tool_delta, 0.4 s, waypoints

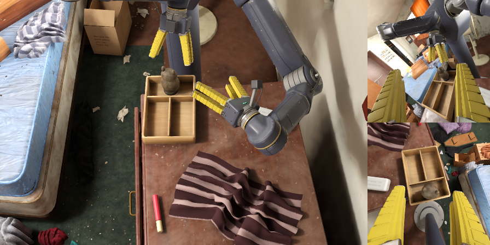R -114 1172 934, -17 84 -52, -95 0 32, 99. L 19 1060 749, -59 10 80, 72 50 48, 110. Camera 2255, -5 86 51, 100 6 0

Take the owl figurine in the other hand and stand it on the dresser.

R478502499492499511499 L431463555471475479501
